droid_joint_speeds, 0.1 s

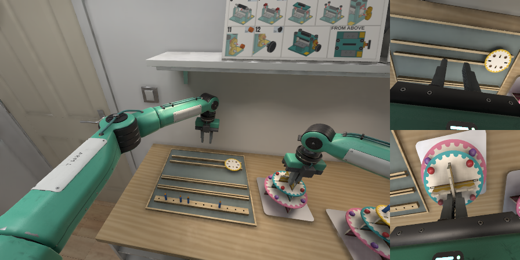R joints 89 57 -91 108 88 -88 -129, 562 -300 137, 1 0 -100, 0 -100 0, 3. L joints 90 8 -91 52 91 -89 41, 756 48 147, 0 0 -100, -4 -100 0, 30. Torso joints 665. Base. Camera 144 12 616, 82 13 -55, 15 -99 0

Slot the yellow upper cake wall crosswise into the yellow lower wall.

[0.00, 0.00, 0.00, 0.00, 0.00, 0.00, 0.00, 1.00, 0.00, 0.00, 0.00, 0.00, 0.00, 0.00, 0.00, 0.73, 0.000, 0.000, 0.000, 0.00]
